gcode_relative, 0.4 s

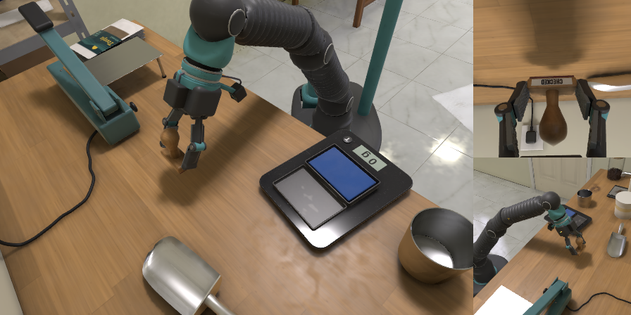R 615 -394 978, 39 -40 -83, 72 69 1, 61. Camera 955 -225 1376, -63 -12 -77, -6 99 -11

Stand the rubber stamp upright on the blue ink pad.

G91 G1 X4.2 Y91.2 Z-1.7 A0.8 B1.1 C-2.6 S51.2
